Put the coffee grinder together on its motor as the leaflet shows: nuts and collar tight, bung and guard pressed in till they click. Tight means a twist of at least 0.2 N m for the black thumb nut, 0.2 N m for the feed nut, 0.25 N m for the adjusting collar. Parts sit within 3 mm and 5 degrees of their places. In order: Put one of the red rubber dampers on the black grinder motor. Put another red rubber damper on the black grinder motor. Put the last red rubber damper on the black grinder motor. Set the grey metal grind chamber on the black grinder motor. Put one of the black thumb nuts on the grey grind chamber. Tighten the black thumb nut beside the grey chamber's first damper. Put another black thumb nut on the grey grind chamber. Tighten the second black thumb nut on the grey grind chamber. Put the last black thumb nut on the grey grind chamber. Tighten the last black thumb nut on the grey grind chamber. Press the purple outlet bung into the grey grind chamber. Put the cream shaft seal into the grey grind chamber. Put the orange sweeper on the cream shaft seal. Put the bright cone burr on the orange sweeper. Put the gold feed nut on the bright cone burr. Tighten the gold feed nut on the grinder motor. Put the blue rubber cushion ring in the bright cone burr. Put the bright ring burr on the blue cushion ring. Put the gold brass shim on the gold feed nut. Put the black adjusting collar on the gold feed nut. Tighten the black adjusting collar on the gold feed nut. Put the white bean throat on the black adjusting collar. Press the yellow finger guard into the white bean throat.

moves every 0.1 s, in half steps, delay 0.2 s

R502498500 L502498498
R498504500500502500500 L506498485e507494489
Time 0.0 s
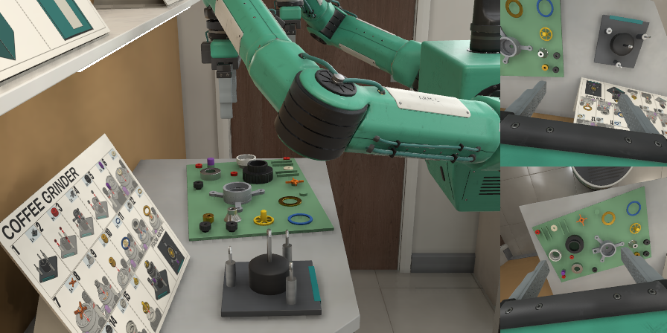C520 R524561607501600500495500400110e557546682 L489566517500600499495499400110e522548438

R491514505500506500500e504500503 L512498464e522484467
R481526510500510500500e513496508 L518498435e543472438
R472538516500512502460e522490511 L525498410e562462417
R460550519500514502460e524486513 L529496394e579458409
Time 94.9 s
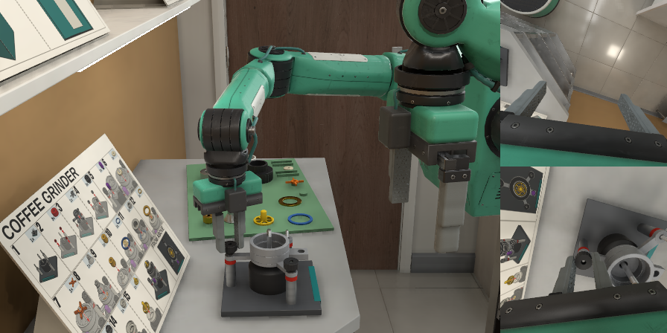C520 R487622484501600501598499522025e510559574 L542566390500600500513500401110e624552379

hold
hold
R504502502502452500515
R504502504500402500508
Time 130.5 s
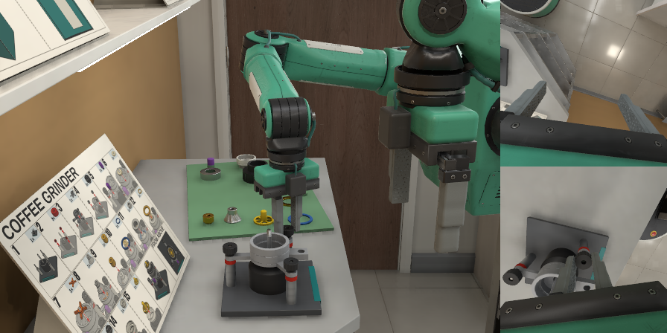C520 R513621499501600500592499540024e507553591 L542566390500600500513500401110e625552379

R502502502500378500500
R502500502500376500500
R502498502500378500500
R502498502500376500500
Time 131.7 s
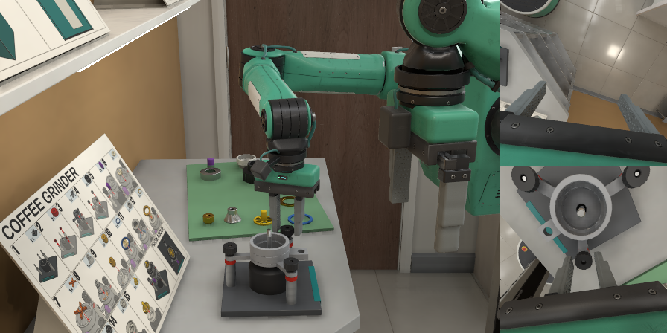C520 R514622499501600501401501517032e506562591 L542566390500600500513500401110e625552379

R502498504500376500500
R502498504500376500500
R502498502500376500500
R502498500500376500500
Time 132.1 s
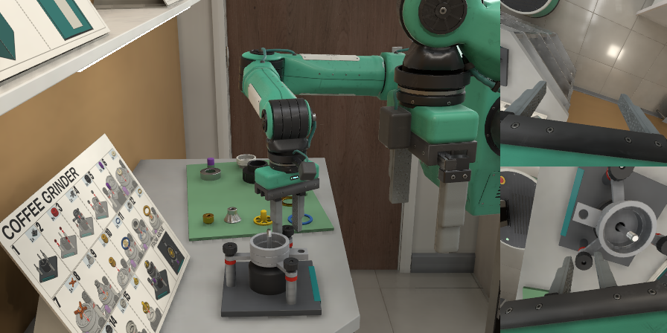C520 R514622500500600501425501434032e506564591 L542566390500600500513500401110e625552379

R502498500500378500500
R502498502500376498500
R502498504500376498500
R500498504500378500500
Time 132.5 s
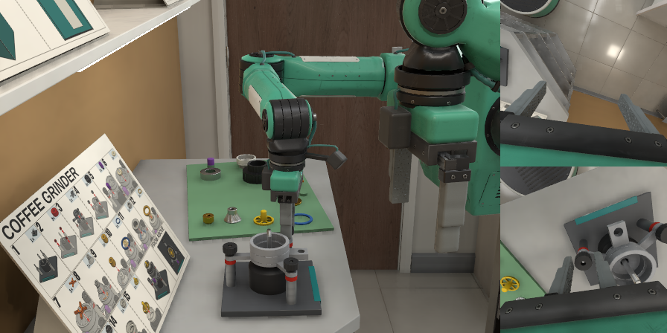C520 R514622499501600501504501400032e506566591 L542566390500600500513500401110e625552379

R502498502500376500500
R502498502500394500468
R502498502500476500500
R502500502500566500500
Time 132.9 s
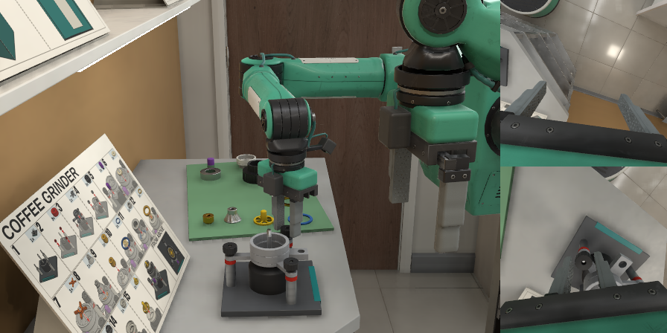C520 R514622499501600501578500437025e506567591 L542566390500600500513500401110e625552379

R502500502500612502500
R502500502500624502500e500492500
R502500502500624500500
R502500502500626500500
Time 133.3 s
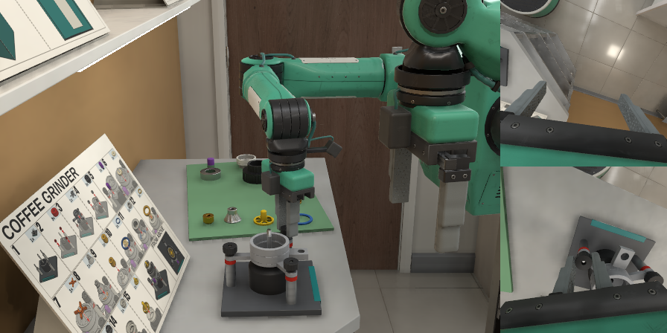C520 R514622499500600501526501403024e506566591 L542566390500600500513500401110e625552379

R502500502500624500500
R502500502500624500500e502488496
R502500502500624502500
R502500502500624500500
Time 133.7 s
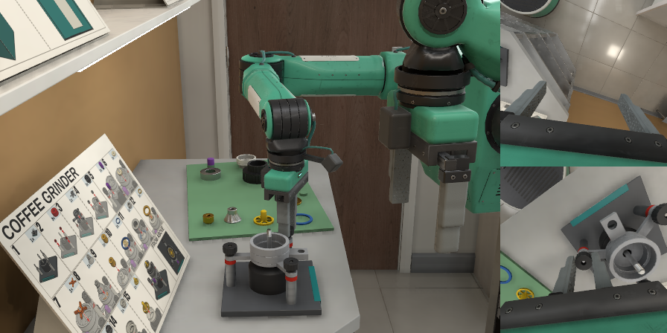C520 R514622499501600501441501420024e506564591 L542566390500600500513500401110e625552379

R502500502500622500500
R502500502500622502500
R502500502500624502500
R502500502500624500500
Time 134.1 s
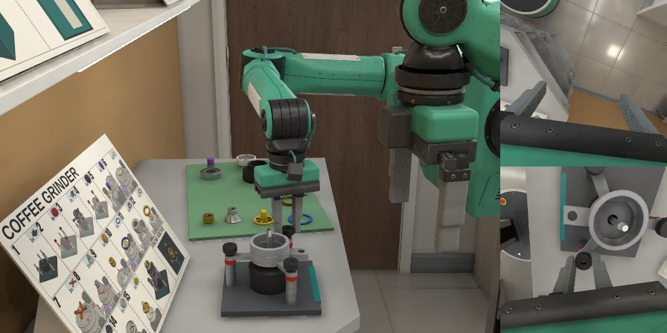C520 R513622499501600501400501495024e506562591 L542566390500600500513500401110e624552379

R502500502500622502500
R502500502500624502500
R504500502500624500500
R504500502500624500500
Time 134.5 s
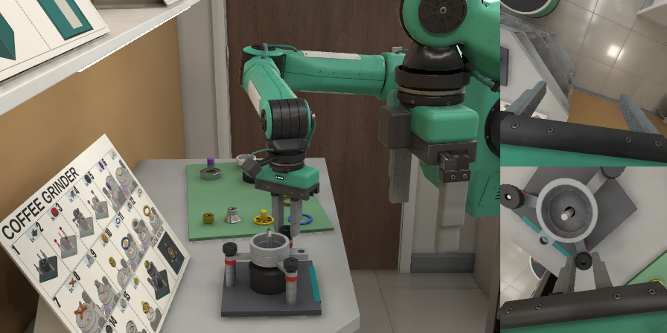C520 R513622499501600501434500575024e506560591 L542566390500600500513500401110e624552379

R504500502500624500500
R504500502500624500500
R504500502500622500500
R504500502500624500500
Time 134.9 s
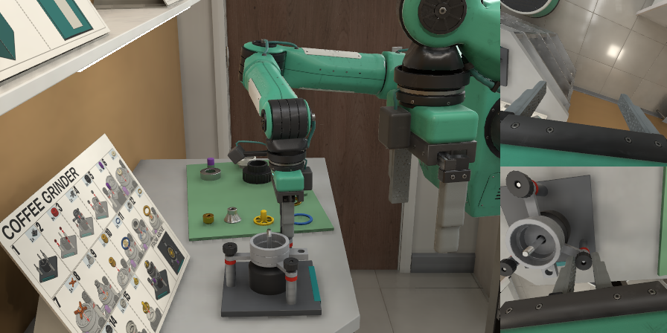C520 R513622499501600500516499599024e507558591 L542566390500600500513500401110e624552379

R504500502500622500500
R504500502500616500500
R504500502500574500500
R504500502500530500500
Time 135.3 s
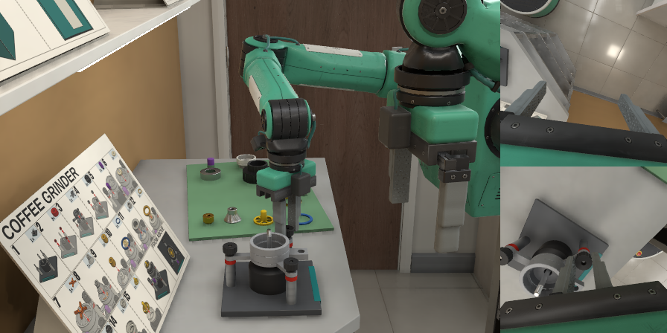C520 R513622499500600500586499551024e507555591 L542566390500600500513500401110e624552379

hold
hold
R502498502500500500500
hold
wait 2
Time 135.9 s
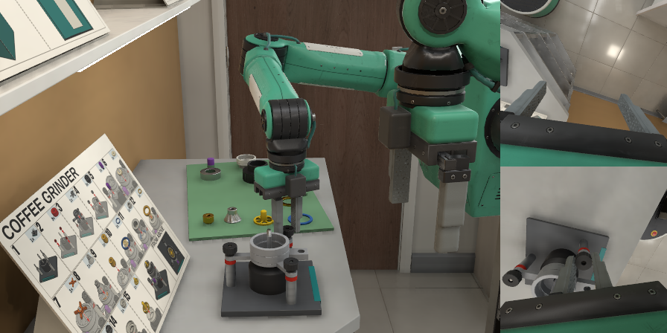C520 R513622499501600500592499539024e507555591 L542566390500600500513500401110e624552379

R502500502500450500515
R504500502500400500508
R502500502500376500500
R502498502500376500500
R502498502500376500500
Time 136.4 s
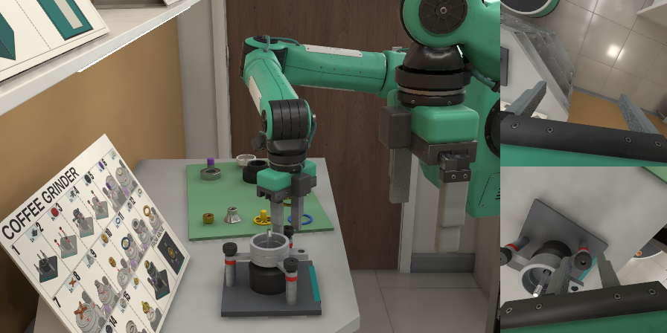C520 R514622499501600501557499582032e507557591 L542566390500600500513500401110e624552379

R502498502500376500500
R502498502500376500500
R502498502500376500500
R502498502500376500500
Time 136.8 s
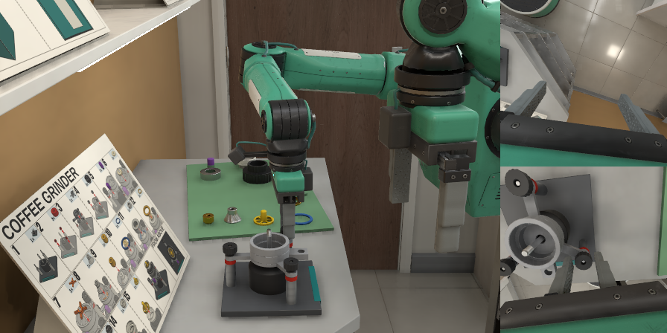C520 R514622499501600501472499596032e506560591 L542566390500600500513500401110e624552379

R502498502500376500500
R502498502498374500500
R502498502498376500500
R502500502500378500500
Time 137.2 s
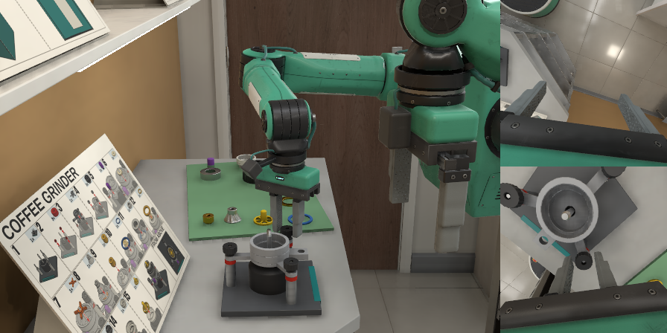C520 R514622499501600501408500538032e506563591 L542566390500600500513500401110e624552379

R502500502500376500500
R502498502500376500500
R502496502500376500500
R502498502500376500500
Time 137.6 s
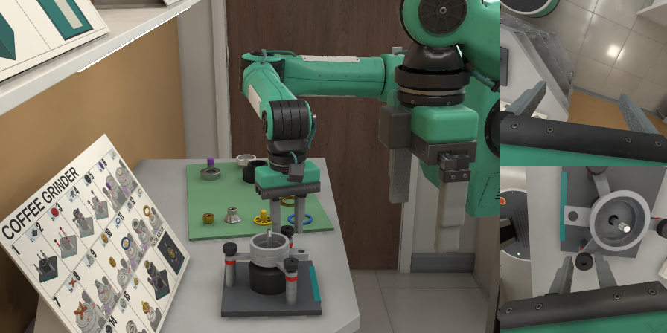C520 R514622499500600501412501453032e506565591 L542566390500600500513500401110e624552379

R502500502500376500500
R502500504500376500500
R502498504500374500500
R500498502500376500500
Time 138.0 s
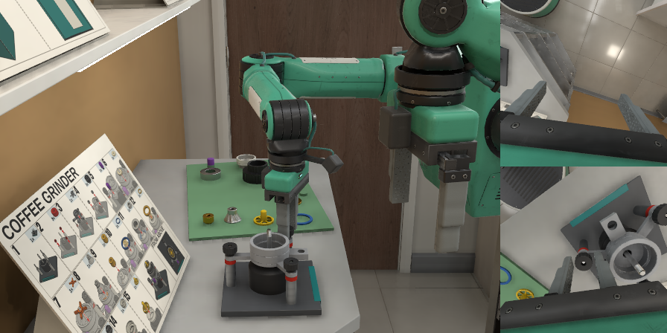C520 R514622499500600501481501402032e506566591 L542566390500600500513500401110e624552379

R500498502500376500500
R502498502500376500500
R502498502500394500467
R502498502500476500500
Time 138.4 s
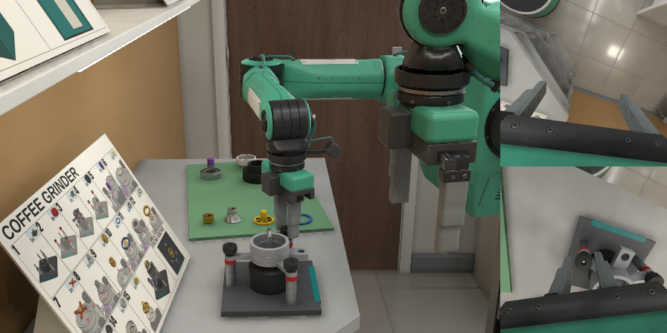C520 R513622499500600501565500424032e506568592 L542566390500600500513500401110e624552379

R502498502500564500500
R502498502500614500500
R502498502500626500500
R502498502500624500500
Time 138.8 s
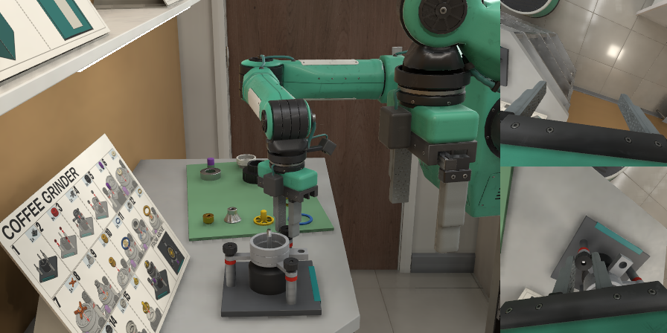C520 R514622499501600501546500411025e506568592 L542566390500600500513500401110e624552379

R502498502500624500500e500490498
R502498502500624500500
R502498502500622500500
R502498502500624500500
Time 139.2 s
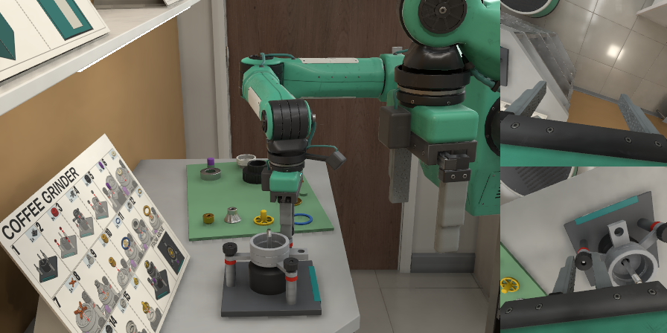C520 R514622499501600501460501408025e506566591 L542565390500600500513500401110e625551379

R502498502500626500500
R502498502500624500500e502486496
R502498502500624500500
R502498502500624500500
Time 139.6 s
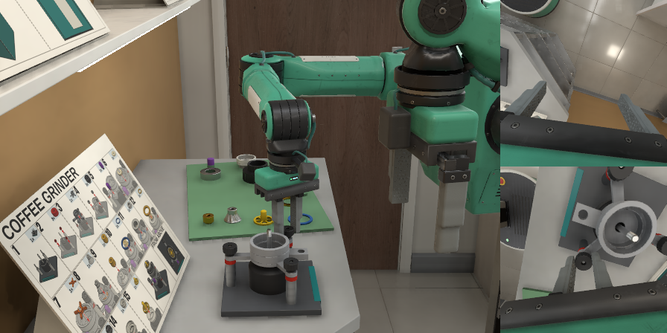C520 R513622499501600501404501474025e506564591 L542566390500600500513500401110e625552379

R502498502500624500500
R502498502500624500500
R502498502500624500500
R504498502500624500500
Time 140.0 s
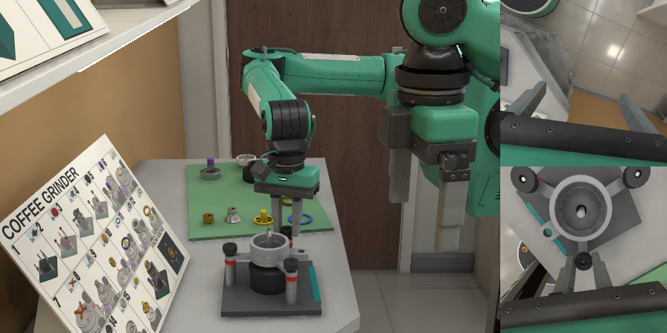C520 R513622499501600501419500558025e506562591 L542566390500600500513500401110e624552379

R504498502500624500500
R504498502500624500500
R504498502500624500500
R504500502500622500500
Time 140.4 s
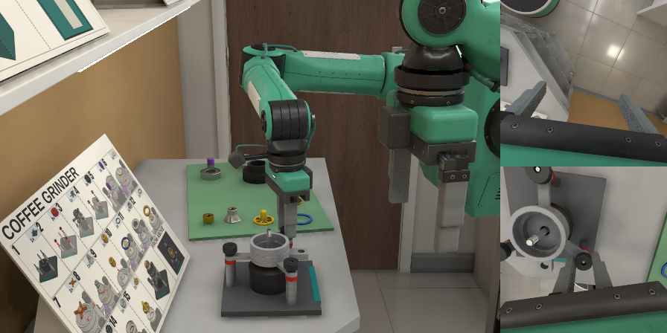C520 R513622499501600500494500600025e506560591 L541566390500600500513500401110e624552379

R504500502500624500500e502484496
R504500502500624500500
R504500502500616500500
R504500502500574500500
